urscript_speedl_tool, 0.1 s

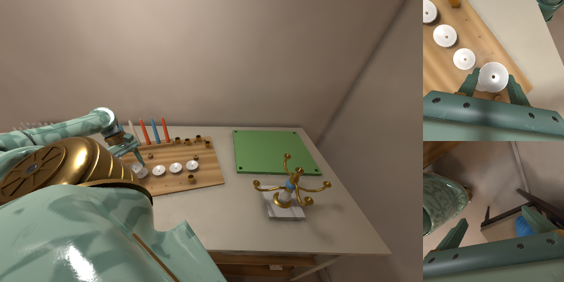R 441 619 -236, 0 100 0, 97 0 -25, 110. L -308 488 396, 32 91 -27, -63 -1 -77, 54. Base. Head 50 41. Camera 1390, 0 66 75, 100 0 0

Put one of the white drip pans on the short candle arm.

speedl(in_tool([0.000, 0.000, 0.000, 0.00, 0.00, 0.00]), a=5) # right
rq_move(0) # right
speedl(in_tool([0.210, -0.106, -0.017, -0.15, 0.03, 0.29]), a=5) # left
rq_move(137) # left
set_base([0.000, 0.000, 0.00])
set_head([0.00, 0.00])
